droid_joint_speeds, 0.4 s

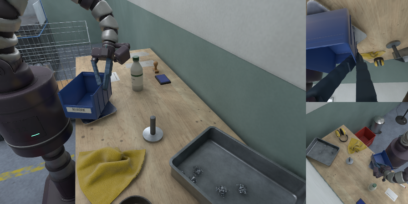R joints -88 11 -30 24 19 25 126, 85 351 131, 63 -32 -71, 42 91 -4, 2. Torso joints 276. Camera 808 335 552, -76 27 -59, 34 94 0

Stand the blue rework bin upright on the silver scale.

[0.01, -0.01, 0.06, 0.03, 0.01, -0.06, -0.08, 1.00, 0.000]
